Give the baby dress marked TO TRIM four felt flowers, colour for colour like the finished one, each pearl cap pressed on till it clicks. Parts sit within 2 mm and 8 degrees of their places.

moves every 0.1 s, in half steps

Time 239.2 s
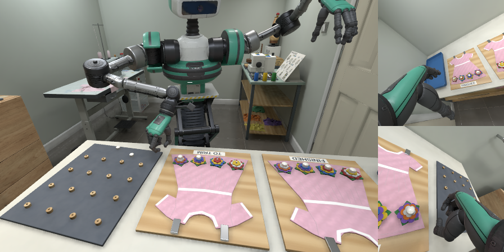C527 R466604405499600498437498422011t518528607i518565608m507544574r490540566l479539559e404537447 L614512426500600500487500599096t515512623i521394624m504394625r487393622l472396602e625497527

R393500523501526501500
R393500523501526501500
R397508522500526500500
R405516518500522500500
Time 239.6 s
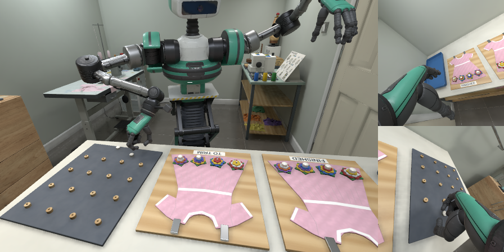C527 R444605409499600498424498435011t518528607i518565608m507544574r490540566l479539559e391534459 L614512426500600500487500599096t515512623i521394624m504394625r487393622l472396602e625497527

R426524514
R452526510501504501500
R477518505
R493506501
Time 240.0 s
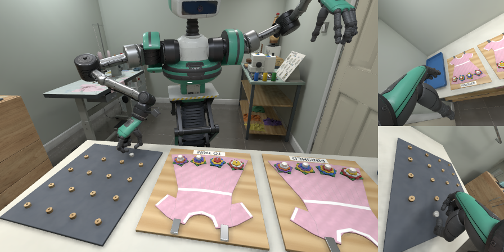C527 R436609411499600499422498438011t518528607i518565608m507544574r490540566l479539559e386534467 L614512426500600500487500599096t515512623i521394624m504394625r487393622l472396602e625497527

hold
hold
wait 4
R497514494
R496528490
